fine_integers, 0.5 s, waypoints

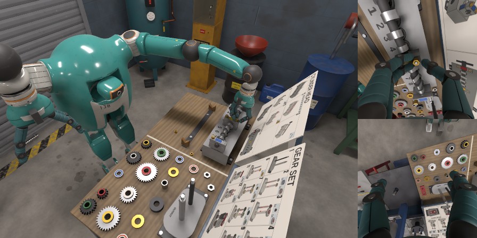R 418 -319 1205, 0 0 -100, 0 100 0, 126, tips 0 -75 146, 12 74 147, -12 74 147. L 642 348 977, 0 -1 -100, 99 -15 0, 15, tips 0 17 145, 12 -16 147, -12 -15 146. Base. Camera 901 -342 1629, -49 53 -70, 73 69 1
41796,-31901,120468,7,31414,72,12610,0,-7489,14558,1151,7364,14674,-1151,7364,14673,64223,34785,97730,23804,20385,-199,1535,0,1691,14503,1152,-1578,14663,-1151,-1530,14639,0,0,0

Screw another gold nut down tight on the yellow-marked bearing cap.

41798,-31903,120476,5,31408,77,12610,0,-7487,14559,1152,7360,14675,-1151,7360,14675,64061,35029,97800,9016,30129,-220,1585,0,1705,14501,1152,-1591,14658,-1151,-1559,14633,-9,16,0
